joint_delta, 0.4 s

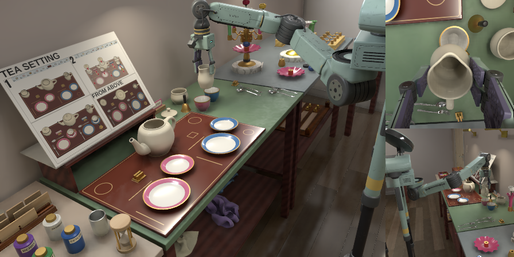R joints 45 109 -78 74 -75 106 -48, 796 -54 183, 0 -1 -100, 99 -15 0, 56. Torso joints 544. Base. Camera 120 1090 643, 49 -72 -49, -85 -51 -9

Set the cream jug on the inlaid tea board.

R428487484554506471589491 B500500500
